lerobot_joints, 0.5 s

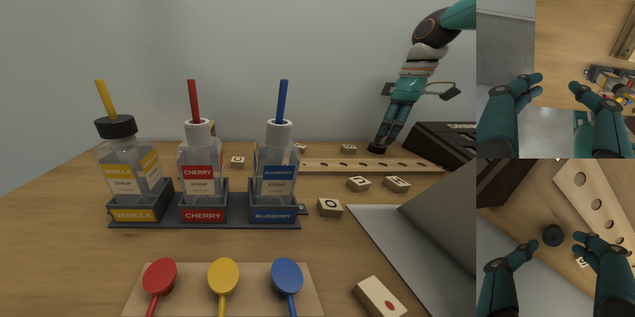R joints 99 65 -93 54 109 -73 -132, 614 -413 53, -2 3 -100, -77 64 3, 53, tips 0 -36 145, 12 34 147, -12 34 146. L joints 111 98 -75 109 -72 94 -48, 441 368 258, 0 0 -100, 8 -100 0, 40, tips 0 29 145, 12 -28 147, -12 -28 146. Torso joints 421. Base. Head 0 30. Camera 192 0 218, 87 0 -50, 0 -100 0
{"right_j1.pos": 98.5, "right_j2.pos": 64.6, "right_j3.pos": -92.8, "right_j4.pos": 53.9, "right_j5.pos": 108.5, "right_j6.pos": -73.4, "right_j7.pos": -132.1, "right_grip.pos": 42, "right_thumb_x.pos": 0.0, "right_thumb_y.pos": -35.8, "right_thumb_z.pos": 145.3, "right_index_x.pos": 11.5, "right_index_y.pos": 34.4, "right_index_z.pos": 146.6, "right_middle_x.pos": -11.5, "right_middle_y.pos": 33.8, "right_middle_z.pos": 146.2, "left_j1.pos": 110.9, "left_j2.pos": 98.0, "left_j3.pos": -75.4, "left_j4.pos": 108.9, "left_j5.pos": -72.0, "left_j6.pos": 94.4, "left_j7.pos": -48.5, "left_grip.pos": 32, "left_thumb_x.pos": 0.0, "left_thumb_y.pos": 29.1, "left_thumb_z.pos": 145.4, "left_index_x.pos": 11.5, "left_index_y.pos": -27.9, "left_index_z.pos": 146.7, "left_middle_x.pos": -11.5, "left_middle_y.pos": -28.1, "left_middle_z.pos": 146.5, "t1.pos": 421.0, "forward.pos": 0.0, "left.pos": 0.0, "turn_left.pos": 0.0, "pan.pos": 0.0, "tilt.pos": 29.8}

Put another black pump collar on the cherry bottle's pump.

{"right_j1.pos": 97.2, "right_j2.pos": 62.8, "right_j3.pos": -92.4, "right_j4.pos": 51.2, "right_j5.pos": 108.4, "right_j6.pos": -72.7, "right_j7.pos": -133.6, "right_grip.pos": 42, "right_thumb_x.pos": 0.0, "right_thumb_y.pos": -36.4, "right_thumb_z.pos": 145.3, "right_index_x.pos": 11.5, "right_index_y.pos": 34.7, "right_index_z.pos": 146.7, "right_middle_x.pos": -11.5, "right_middle_y.pos": 34.2, "right_middle_z.pos": 146.2, "left_j1.pos": 110.9, "left_j2.pos": 97.9, "left_j3.pos": -75.4, "left_j4.pos": 108.9, "left_j5.pos": -72.0, "left_j6.pos": 94.4, "left_j7.pos": -48.5, "left_grip.pos": 32, "left_thumb_x.pos": 0.0, "left_thumb_y.pos": 29.2, "left_thumb_z.pos": 145.3, "left_index_x.pos": 11.5, "left_index_y.pos": -28.3, "left_index_z.pos": 146.8, "left_middle_x.pos": -11.5, "left_middle_y.pos": -28.7, "left_middle_z.pos": 146.4, "t1.pos": 421.1, "forward.pos": 0.0, "left.pos": 0.0, "turn_left.pos": 0.0, "pan.pos": -0.1, "tilt.pos": 29.8}
